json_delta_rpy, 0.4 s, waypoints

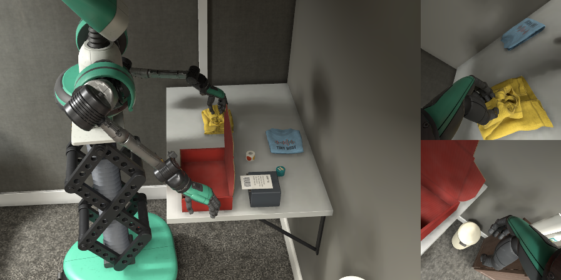R 286 -458 159, 0 0 -100, 100 -10 0, 50, tips 15 14 125, 21 79 125, 4 79 125, -13 80 121, -28 82 109. L 480 242 58, 0 0 -100, -100 -7 0, 21, tips 15 -28 124, 21 -65 126, 4 -65 126, -13 -66 122, -28 -68 109. Base. Camera 87 -1654 1381, 15 78 -61, 98 -19 0

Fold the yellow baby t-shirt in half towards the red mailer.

{"right": {"position": {"x": -0.1, "y": 0.2, "z": -0.1}, "thumb": {"thumb_x": 0.0, "thumb_y": 0.1, "thumb_z": 0.0}, "middle": {"middle_x": 0.2, "middle_y": 0.0, "middle_z": -0.2}, "little": {"little_x": -0.4, "little_y": 0.1, "little_z": 0.2}}, "left": {"position": {"x": 3.0, "y": -0.2, "z": 0.0}, "grip": 0.06, "thumb": {"thumb_x": 0.1, "thumb_y": -6.5, "thumb_z": 0.0}, "index": {"index_x": 0.0, "index_y": 9.5, "index_z": -0.9}, "middle": {"middle_x": 0.0, "middle_y": 9.6, "middle_z": -0.9}, "ring": {"ring_x": 0.0, "ring_y": 8.1, "ring_z": 0.0}, "little": {"little_x": 0.0, "little_y": 9.1, "little_z": 0.0}}, "base": {"forward": 0.1, "left": -0.2, "turn_left": 0.0}}
